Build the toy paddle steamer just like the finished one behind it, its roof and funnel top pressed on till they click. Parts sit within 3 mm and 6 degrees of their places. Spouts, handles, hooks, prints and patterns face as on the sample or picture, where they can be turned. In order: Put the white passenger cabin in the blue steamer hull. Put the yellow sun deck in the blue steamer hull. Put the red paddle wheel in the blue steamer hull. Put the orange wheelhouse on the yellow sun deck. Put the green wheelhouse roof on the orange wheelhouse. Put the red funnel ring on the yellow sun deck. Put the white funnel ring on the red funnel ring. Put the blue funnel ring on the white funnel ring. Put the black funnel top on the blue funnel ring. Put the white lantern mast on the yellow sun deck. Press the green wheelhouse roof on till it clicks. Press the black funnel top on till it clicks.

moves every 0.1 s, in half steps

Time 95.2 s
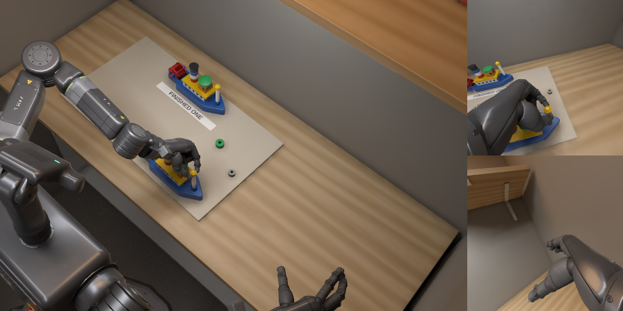C559 R551749335529533590592466482096t515488623i521606624m504606625r487607622l472604602e513820286 L487817431537587468437498422006t515469624i516441625m507455563r490458556l478458551e392758475

L498510501
L498508501
L496506502
hold
hold
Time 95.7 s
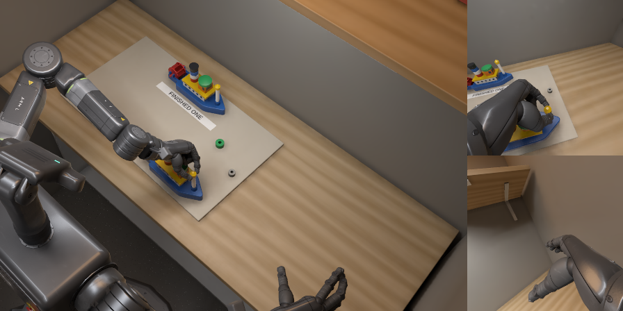C559 R551749335529533590592466482096t515488623i521606624m504606625r487607622l472604602e513820286 L487819431537587468437498422006t516469624i516441625m507455563r490457556l478458551e393759475

hold
Lt502492498i501507498
L500500500t500497499i500502499
Lt500501500i500499500
L498498501i500499500
L498496501t500502500i500498500
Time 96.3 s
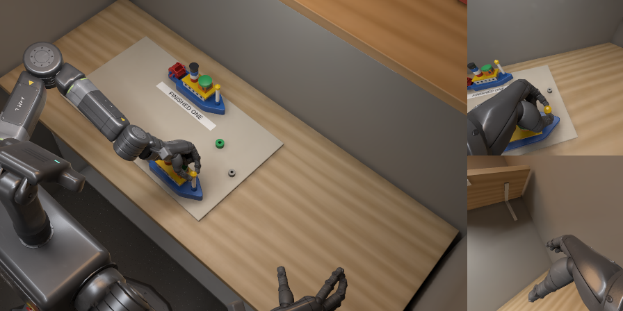C559 R551749335529533590592466482096t515488623i521606624m504606625r487607622l472604602e513820286 L487819431537587468437498422009t516470624i516439625m507455563r490457556l478458551e393759475

L498490501t500502500i500498500
L498474501t500506500i500493500m500500502r500501501l500501501
Re500502500 L498458501t499508500i499490500m500499504r500501504l500500503e493468495
L497450499t499506500m500502507l500501503e490462494
L497454499t500503500m500502508r500501507l501502506
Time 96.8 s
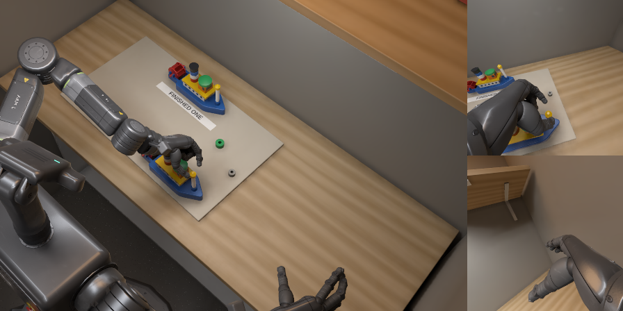C559 R551749335529533590592466482096t515488623i521606624m504606625r487607622l472604602e513820286 L487812431537587468437498422021t515478624i515429625m507455567r490458559l478459554e392754474

L498470501m500501506
Lm500500504r500501505l500500503
Lr500500502l500500502
Lr500500501
hold
